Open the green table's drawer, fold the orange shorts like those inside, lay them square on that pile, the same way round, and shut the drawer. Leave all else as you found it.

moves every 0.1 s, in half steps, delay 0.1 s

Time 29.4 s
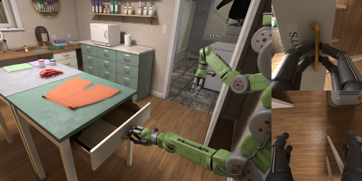C527 R618609491500600500443500418126t518426647i518574647m482574647r482426647e643569422 L501652415422531554526595483000t518506645i518496644m482497644r482503645e594598327

L521496484
L521496484
L521498486
L519498487
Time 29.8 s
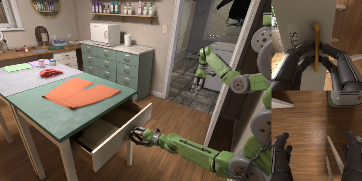C527 R618609491500600500443500418126t518426647i518574647m482574647r482426647e643569422 L504652414422531554526595483000t518506645i518496644m482497644r482503645e595598325

L519496485
L521496484
L521498486
L519498487
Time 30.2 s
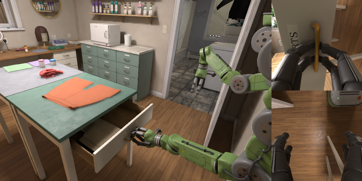C527 R618609491500600500443500418126t518426647i518574647m482574647r482426647e643569422 L506652412422531554526595483000t518506645i518496644m482497644r482503645e596598323

L521496484
L521496484
L521498486
L519498487
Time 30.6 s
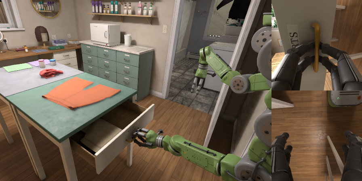C527 R618609491500600500443500418126t518426647i518574647m482574647r482426647e643569422 L508652411422531554526595483000t518506645i518496644m482497644r482503645e597597321

L521496484
L521496484
L519498487
L519498487
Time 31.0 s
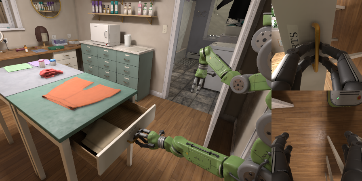C527 R618609491500600500443500418126t518426647i518574647m482574647r482426647e643569422 L510652410422531554526595483000t518506645i518496644m482497644r482503645e599597319

L521496484
L521496484
L521498486
L521498486
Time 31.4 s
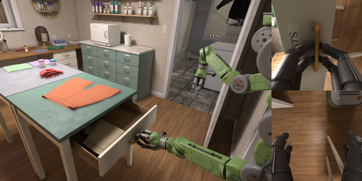C527 R618609491500600500443500418126t518426647i518574647m482574647r482426647e643569422 L512652408422531554526595483000t518506645i518496644m482497644r482503645e600597317

L521496484
L521496484
L519496487
L519498487
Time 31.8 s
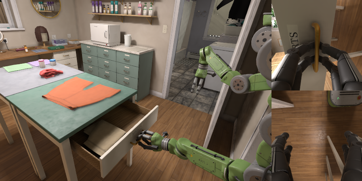C527 R618609491500600500443500418126t518426647i518574647m482574647r482426647e643569422 L514652407422531554526595483000t518506645i518496644m482497644r482503645e600596315

L519498487
L521496484
L521496484
L521496486
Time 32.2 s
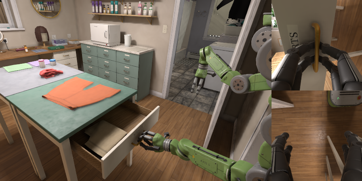C527 R618609491500600500443500418126t518426647i518574647m482574647r482426647e643569422 L516652405422531554526595483000t518506645i518496644m482497644r482503645e601596313

L519498487
L519498485
L521496484
L521496484
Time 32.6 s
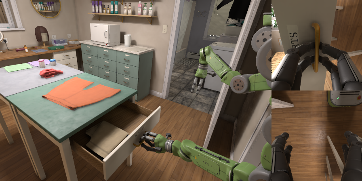C527 R618609491500600500443500418126t518426647i518574647m482574647r482426647e643569422 L518652404421531554526595483000t518505645i518496644m482497644r482503644e602595312

L517498487
hold
hold
hold
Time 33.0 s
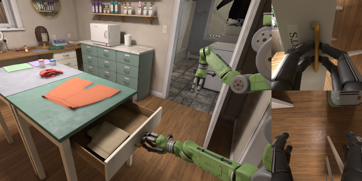C527 R618609491500600500443500418126t518426647i518574647m482574647r482426647e643569422 L519652403421531554526595483000t518505645i518496644m482497644r482503644e602595310

L512496491
L516496488
L519496487
L521498486
L521498484
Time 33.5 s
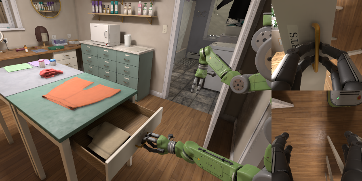C527 R618609491500600500443500418126t518426647i518574647m482574647r482426647e643569422 L521652402421531554526595483000t518505645i518496644m482497644r482503645e602595309

L519496485
L519496487
L519496487
L519496487
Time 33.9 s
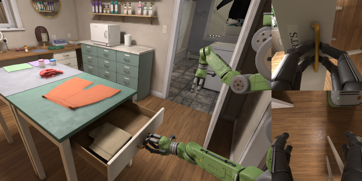C527 R618609491500600500443500418126t518426647i518574647m482574647r482426647e643569422 L523652401421531554526595483000t518506645i518496644m482497644r482503645e603594307

L521496484
L521496484
L519498487
L519496487
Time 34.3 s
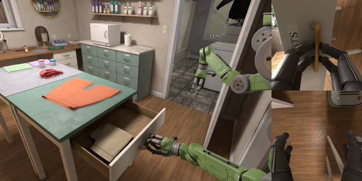C527 R618609491500600500443500418126t518426647i518574647m482574647r482426647e643569422 L525652399422531554526595483000t518505645i518496644m482497644r482503645e603593305

L519496487
L519496487
L519496487
L521496484
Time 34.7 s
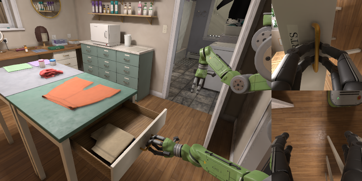C527 R618609491500600500443500418126t518426647i518574647m482574647r482426647e643569422 L527652398422531554526595483000t518506645i518496644m482497644r482503645e602593303

L519496487
L519496487
L519496487
L519496487
